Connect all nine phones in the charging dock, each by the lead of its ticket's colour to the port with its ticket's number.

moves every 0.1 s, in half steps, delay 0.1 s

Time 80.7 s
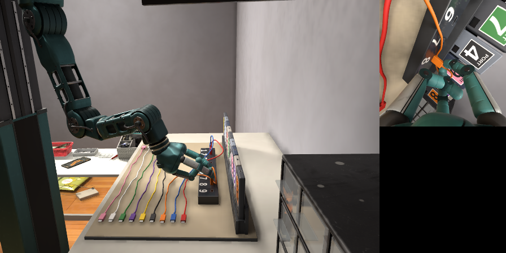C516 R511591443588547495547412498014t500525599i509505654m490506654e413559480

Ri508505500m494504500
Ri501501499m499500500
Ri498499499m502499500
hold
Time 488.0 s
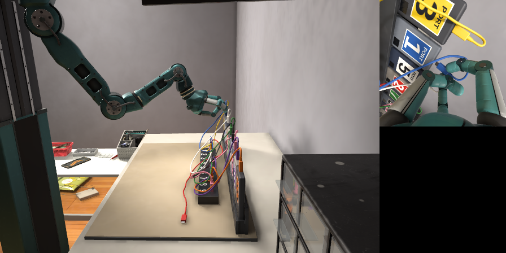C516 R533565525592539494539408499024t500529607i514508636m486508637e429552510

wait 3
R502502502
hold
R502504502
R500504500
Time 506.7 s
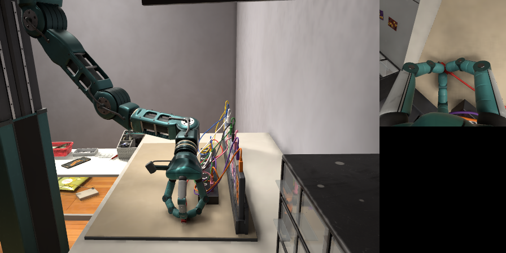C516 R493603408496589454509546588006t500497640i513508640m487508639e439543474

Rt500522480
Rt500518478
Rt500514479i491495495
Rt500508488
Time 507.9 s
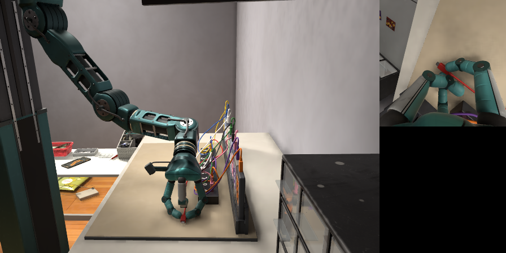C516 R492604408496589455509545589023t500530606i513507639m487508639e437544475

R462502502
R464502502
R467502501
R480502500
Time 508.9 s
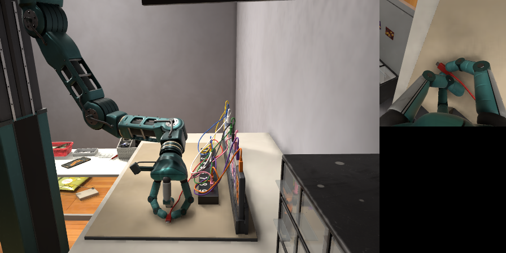C516 R483604409496589455509545589024t500530606i513508640m487508640e428552477

R500494500t500498501i502501500m498501500
R500490500t500497501i503502499m497501499
R500490500t500495503m497502499
R500492500t500478517i505503498m495503498
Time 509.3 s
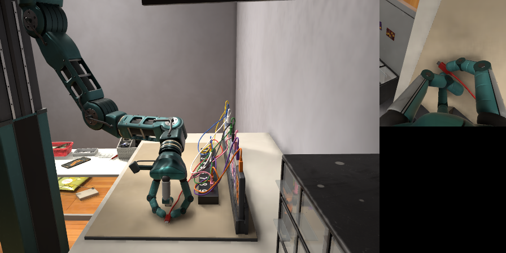C516 R483603409496589455509545589025t500528607i515508640m485509640e427552478

R500494500t500464524i508505498m492505498
Rt500464522i505503498m495503498
Ri501501499m499501499
Rt500485506i498499499m502499499
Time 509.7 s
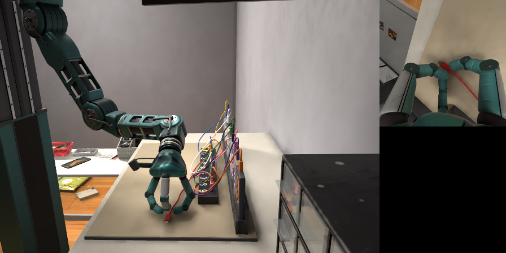C516 R483602409496589455509545589019t500496629i521512637m478512637e427552478

Ri497498500m504498500
Rt500494503
R500502502500504500500t500497501m502499500
R500502502500506500500
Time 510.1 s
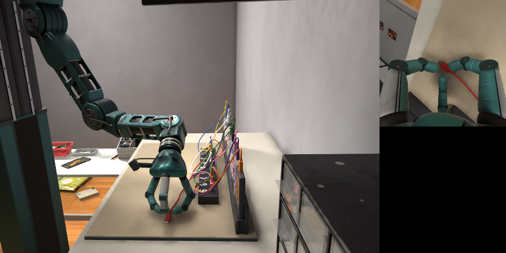C516 R483602409496589455509545589025t500481636i519511637m481511637e427552478

R500504500t500499500
R500506500
R500508500
R500510500
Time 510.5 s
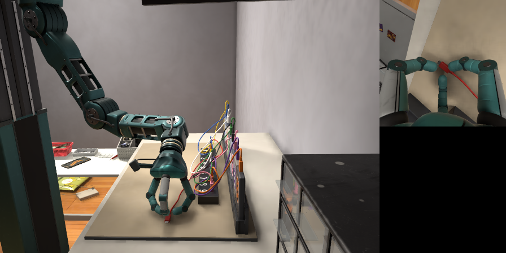C516 R483602409494589455511545588025t500479636i518511637m482511637e428551477

R500512500
R500512500
R500508500
hold
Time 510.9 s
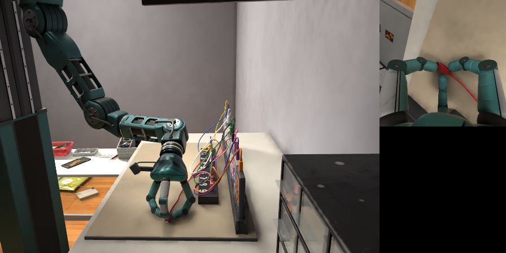C516 R483604409494589455511546588025t500479636i518510637m482510636e429551477

hold
Rt500505500i496498500m505497500
Rt500510500m509495500
Rt500504500i496498500m504498500
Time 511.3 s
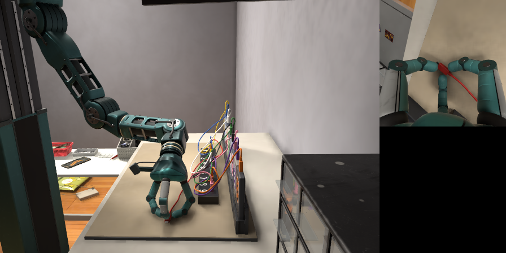C516 R483605409494589455511545588020t500482636i516510636m484509636e429551477

Rt500504500i496498500m504498500
Rt500500499i498499499m503498498
Rt500507495i490494493m511494492
Rt500513489i481489483m520489482
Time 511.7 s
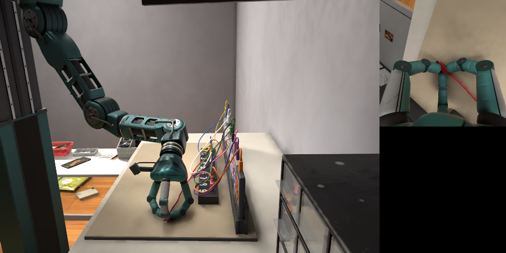C516 R483605409494589455511545588013t500487636i515509636m487507637e429551477

Rt500516486i475486476m525486474
Rt500511491
Rt500503499m525486475
Rt500498505i477486478m523487477
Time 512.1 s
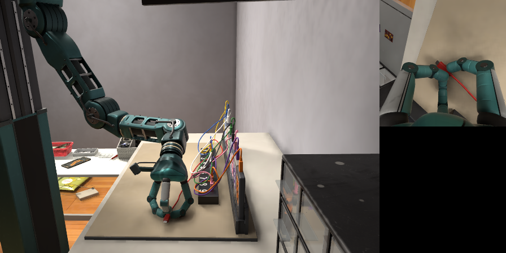C516 R483605409494589455511545588006t500503623i515509636m488507637e429551477

Rt500495506i479488481m521488480
Rt500495504i481489484m519489483
Rt500495503i483490487m517490486
Ri485491488m515491487
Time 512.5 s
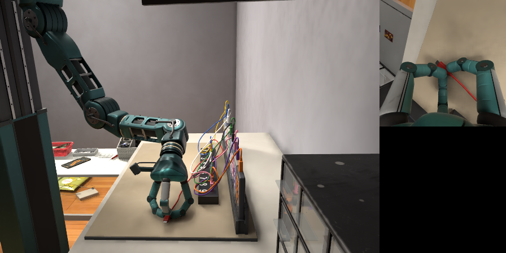C516 R483605409494589455511545588006t500498629i515509636m488507637e429551477

Ri484491488m516491487
Rt500501499i482490486m518490485
Rt500517493
hold
Rt500517492
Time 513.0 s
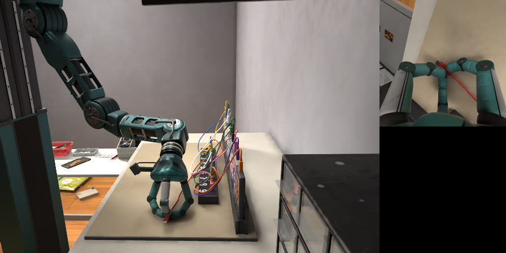C516 R483605409494589455511545588005t500500628i515509636m488507637e429551477

Rt500516487
Rt500516485
Rt500513487
hold
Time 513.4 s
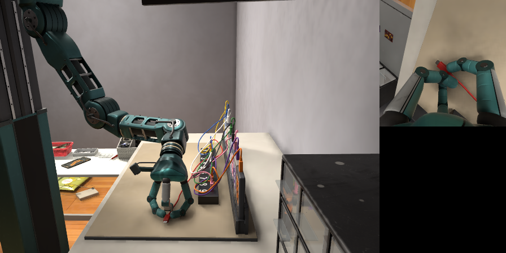C516 R483605409494589455511545588020t500523614i515509636m488507637e429551477

hold
hold
hold
R501474506
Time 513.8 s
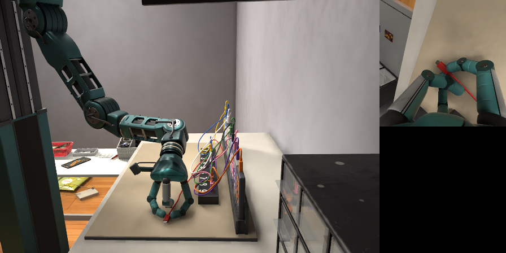C516 R483605409494589455511545588024t500530607i515509636m488507637e429551477

R505442513499500496500
R510414528499500484500
R511406541498500472500
R513408548499500459500
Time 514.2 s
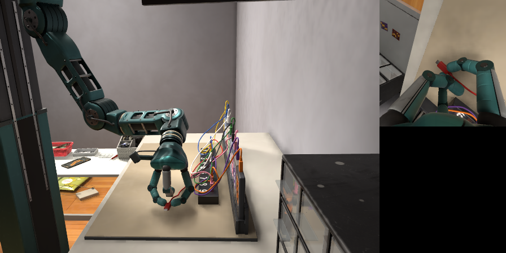C516 R484595412498589455513545588024t500530607i515509637m488507637e427553479

R513420548499500449500
R514436548498500445500
R514444548498500445500
R516452548498500445500
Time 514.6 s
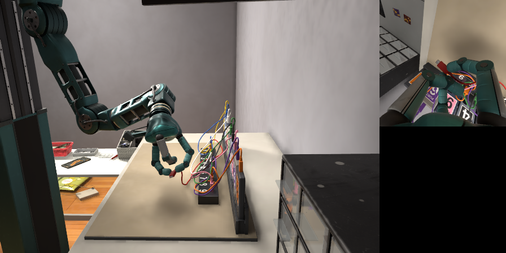C516 R488578422527584453527540588024t500530607i515509637m488507637e418558485

R514456548498500445500
R516462548496500446500
R516464546496500446500
R516466546498502445500
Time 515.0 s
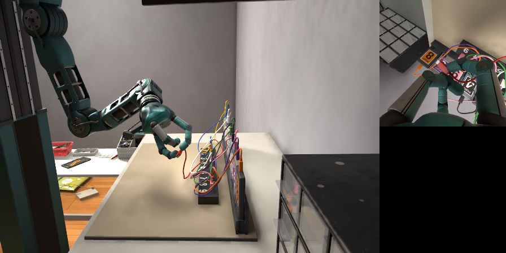C516 R491569430554569452539530587024t500530607i515509637m488507637e408562490

R518468547503502446500
R520472547507504447500
R518476547511504446500
R518476547515504446500
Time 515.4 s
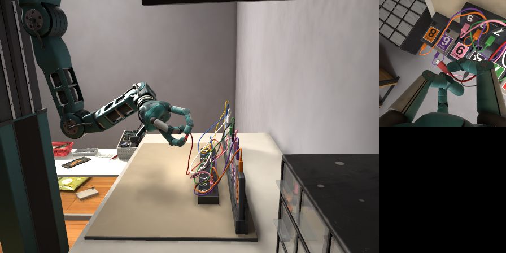C516 R496561441577541450550511586024t500530607i516509637m488507637e401564494

R521478549517504447500
R523478548522504448500
R525482548524502452500
R527482549527498453500
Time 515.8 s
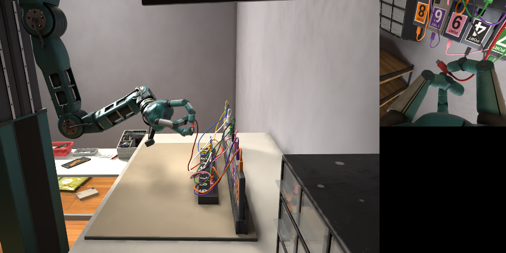C516 R501555451586515451551482584024t500530607i516509637m488507636e398564496

R527482551529494455500
R530482555534492460500
R533484558540488469500
R536488562547486482500
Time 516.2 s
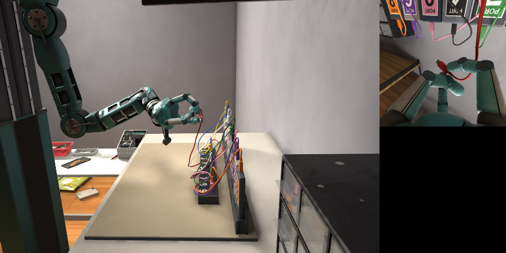C516 R507551461589497454539451578024t500530607i516509637m488507636e400564497

R535490560550484495500
R535494558552484505500
R534496552551484509500
R533502548552484513500
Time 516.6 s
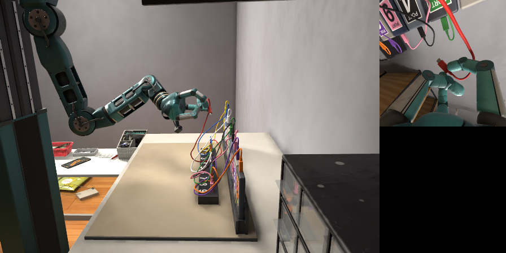C516 R513549472592502461528427562024t500530607i516509638m490506636e407562499

R532504544552484515500
R533510540551486518500
R532516534551490518500
R535526531551492518500
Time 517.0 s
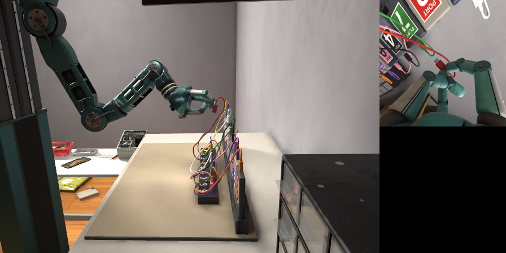C516 R521551483594524477531410531014t500531605i512507638m499501626e418559498

R538536526547494517500
R537550519529496512500
R531558510
R519544502
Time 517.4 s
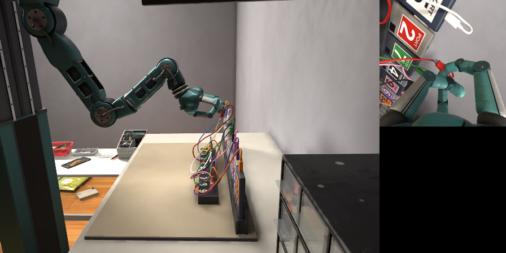C516 R529559489592539491539408505013t500531604i511507638m499500625e427555496

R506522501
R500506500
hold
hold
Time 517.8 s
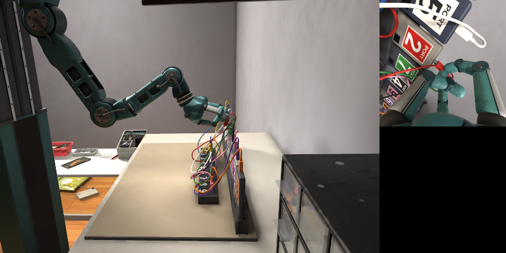C516 R531565489592539491540408504012t500531604i510506637m500500624e426555496

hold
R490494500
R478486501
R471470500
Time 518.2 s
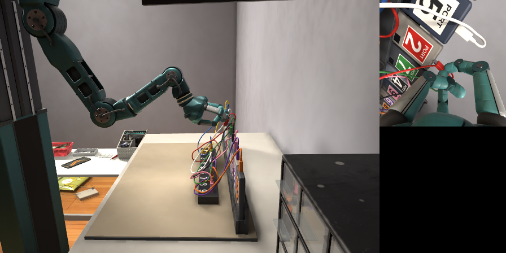C516 R531564489592539491540408504012t500531603i510506638m500500625e426555496

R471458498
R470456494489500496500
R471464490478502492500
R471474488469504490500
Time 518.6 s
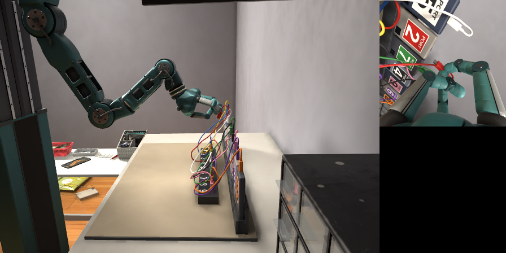C516 R525557489592538490539408506012t500531604i510506637m501500624e424556496

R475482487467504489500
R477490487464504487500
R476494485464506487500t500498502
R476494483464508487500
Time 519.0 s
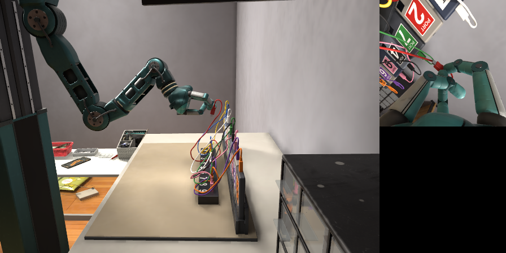C516 R519553486594528481533409527012t500531603i509505637m501499624e417559498

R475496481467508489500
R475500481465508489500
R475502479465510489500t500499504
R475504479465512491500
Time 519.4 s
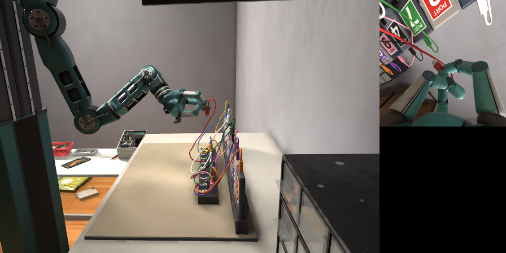C516 R514551482594515470528416547012t500530602i509505637m501499624e409562499

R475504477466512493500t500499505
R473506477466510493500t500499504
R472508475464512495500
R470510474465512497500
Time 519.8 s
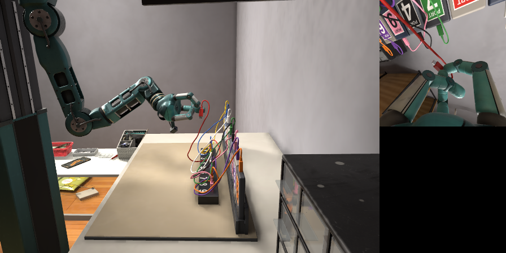C516 R509552477592502461528429564012t500531603i509505637m502499624e401564499

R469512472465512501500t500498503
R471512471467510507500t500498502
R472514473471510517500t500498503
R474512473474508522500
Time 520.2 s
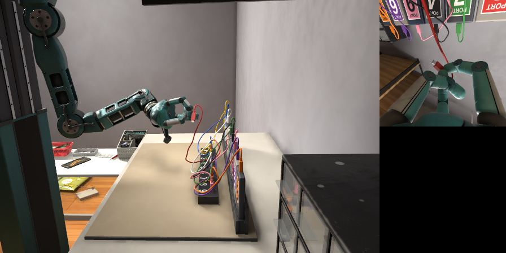C516 R503554472589493455535447577012t500530601i509505637m502499624e395565498

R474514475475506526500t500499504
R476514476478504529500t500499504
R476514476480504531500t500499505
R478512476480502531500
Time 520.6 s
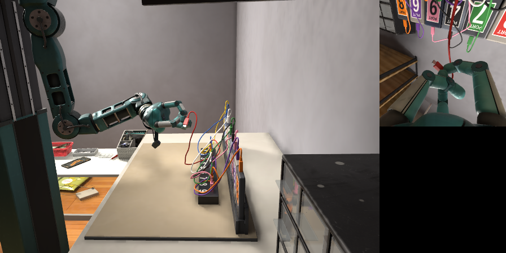C516 R497557467588501452546468583012t500530602i509505637m502499624e391565497

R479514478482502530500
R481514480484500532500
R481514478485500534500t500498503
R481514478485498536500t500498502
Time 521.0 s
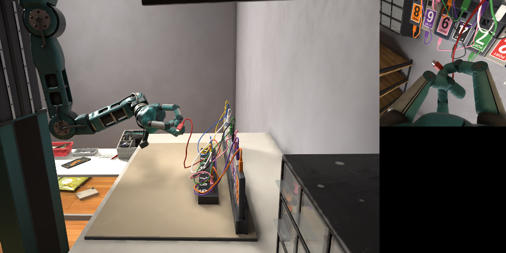C516 R493560462586515450551490585012t500531602i509505637m502499624e389565497

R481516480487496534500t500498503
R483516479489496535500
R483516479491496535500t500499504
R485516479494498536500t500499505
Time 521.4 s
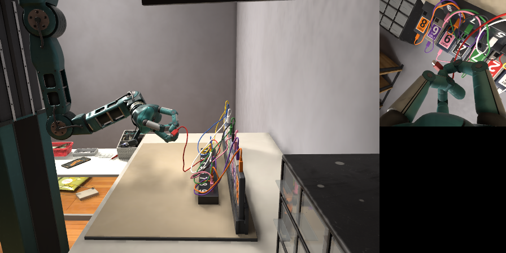C516 R489564458581531450549510587012t500530601i509505637m502499624e387565496

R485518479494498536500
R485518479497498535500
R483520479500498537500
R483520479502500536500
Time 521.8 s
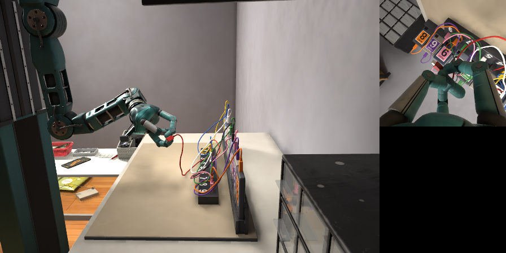C516 R486567454573547450544524587012t500531603i509505637m502499624e389565496

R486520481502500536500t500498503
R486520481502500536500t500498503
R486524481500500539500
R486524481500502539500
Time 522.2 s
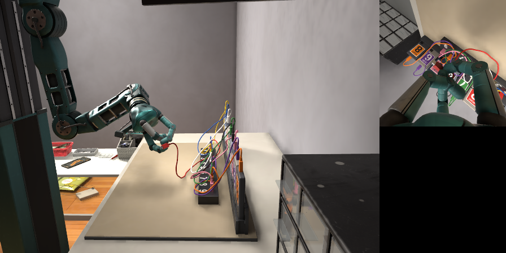C516 R481573449557567452535534588012t500530601i509505637m502499624e394565496

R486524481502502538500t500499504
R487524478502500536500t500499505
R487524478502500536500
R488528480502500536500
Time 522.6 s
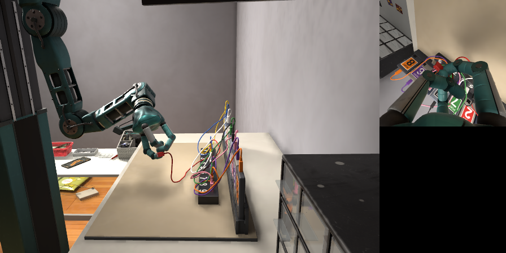C516 R478578445537580453525541588012t500531602i509505637m502499624e400564495

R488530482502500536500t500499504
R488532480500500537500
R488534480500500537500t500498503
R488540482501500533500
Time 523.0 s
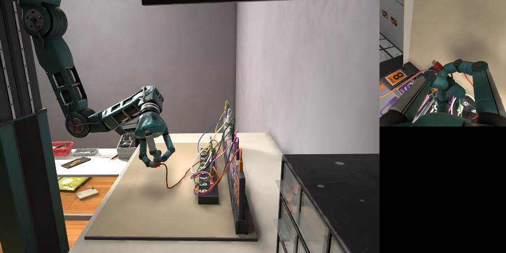C516 R475585441515587454514545588013t500531602i509505637m502499624e406562493

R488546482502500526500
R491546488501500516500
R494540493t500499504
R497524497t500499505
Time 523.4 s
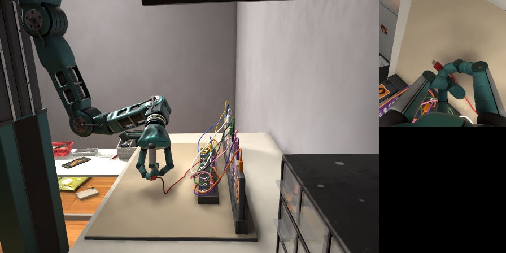C516 R472593438498589455505545589012t500530601i509505637m502499624e410561492

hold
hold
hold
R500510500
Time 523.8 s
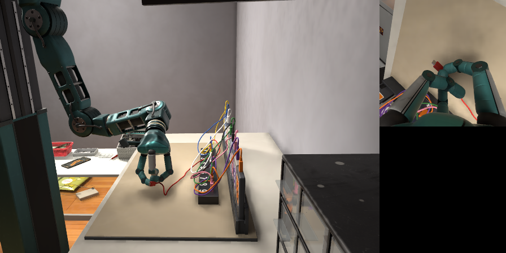C516 R471596437497589455505545589012t500531603i509505637m502499624e409562492

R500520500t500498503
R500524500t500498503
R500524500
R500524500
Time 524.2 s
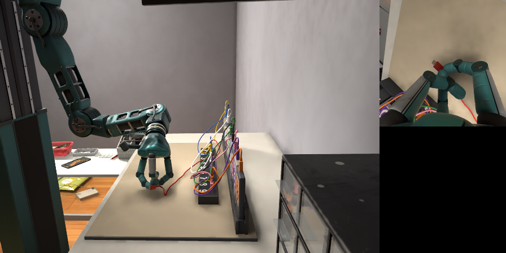C516 R471599437497589455505545589012t500531601i509505637m502499624e409562492

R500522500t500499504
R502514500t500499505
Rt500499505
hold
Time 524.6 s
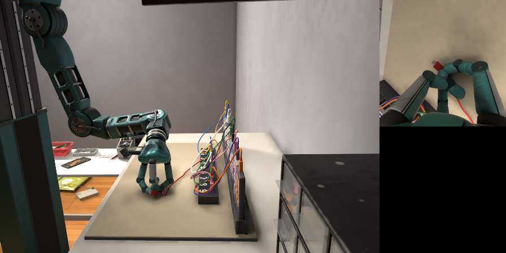C516 R471604437497589455505545589012t500531602i509505637m502499623e409562492

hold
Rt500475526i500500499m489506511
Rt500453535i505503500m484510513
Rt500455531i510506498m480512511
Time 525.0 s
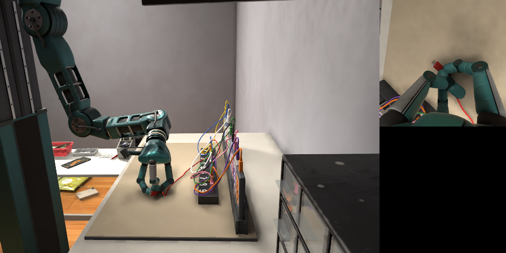C516 R471604437498589455505545589013t500531602i509505637m502499624e409562492

Rt500465521i507504499m482510504
Rt500482509m487508501
Rt500491503m489507503
Rm490506503
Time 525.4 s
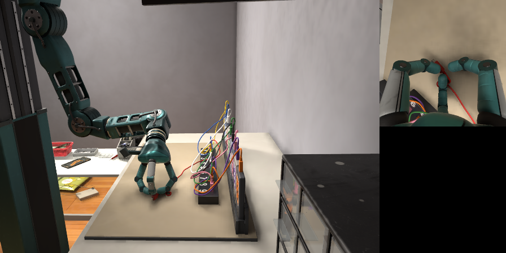C516 R471604437498589455505545589019t500485635i518510636m484509634e409562492

R500502502m493504503
hold
Rm498501502
Rm499500502
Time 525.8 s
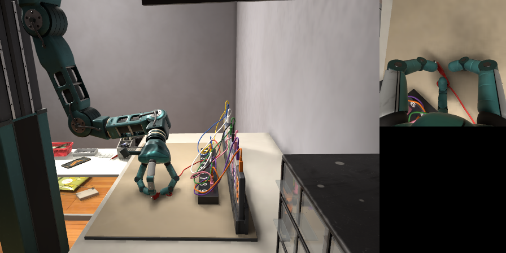C516 R471604437498589455505545589028t500479636i518510636m477513636e409562492

Rm500500502
Rm501499502
Rm502499501
R500492498m503498501
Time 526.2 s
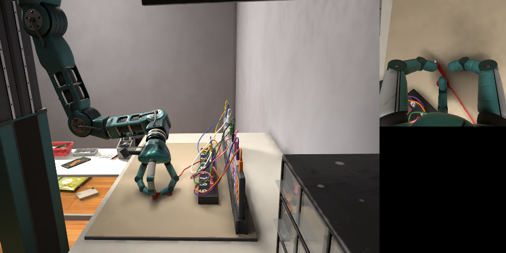C516 R471604438498589455505545589028t500479636i518510636m478513638e409562492

R500482498m503498500
R500476502m503498499
R500474508
R501474512m501499498
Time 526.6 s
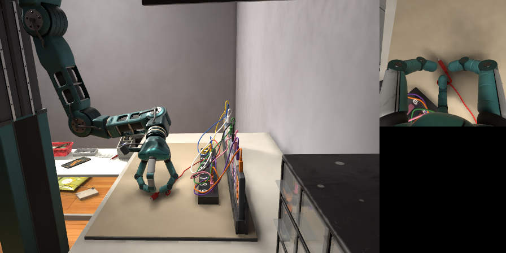C516 R472601438498589455505545589026t500479636i518510636m481511638e409562492

R501476512
R501478512
R501478512
R500484508
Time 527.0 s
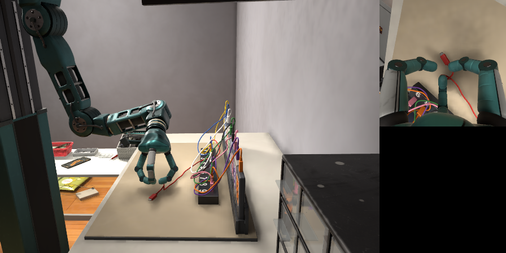C516 R472596440498589455505545589025t500479636i518510636m482510636e409562492

hold
hold
hold
Rt500510506i491495502m509495502
Rt500511507
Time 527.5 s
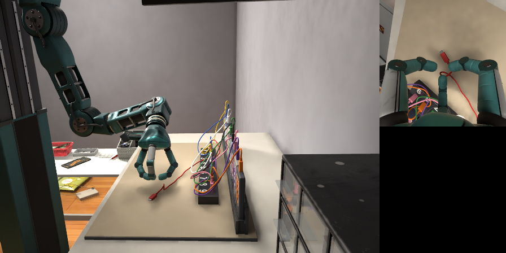C516 R472594441498589455505545589025t500479636i518510636m482510636e409562493

Rt500518498i491495502m509495502
Rt500525484i493496502m508496502
Rt500524482i496498503m504498503
Rt500523481i498499504m502499504
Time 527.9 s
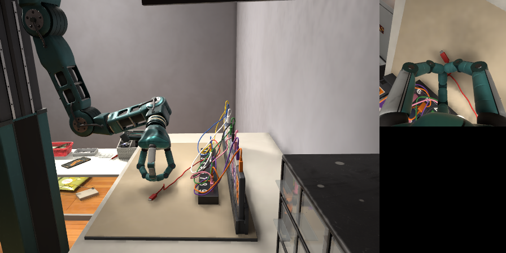C516 R472594441498589455505545589000t500496638i509505639m491505639e409562493

Rt500523479i499499504m501499504
Rt500521477i499500504m501500504
Rt500514483i502501505m498501505
Ri504502505m496502505
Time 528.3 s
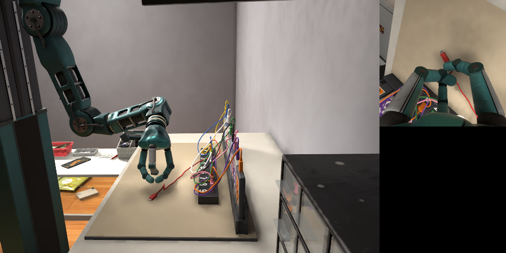C516 R472594441498589455505545589011t500520619i509505645m491505645e410562493

Ri505503505m495503505
Rm496502504
Rt500500499
hold
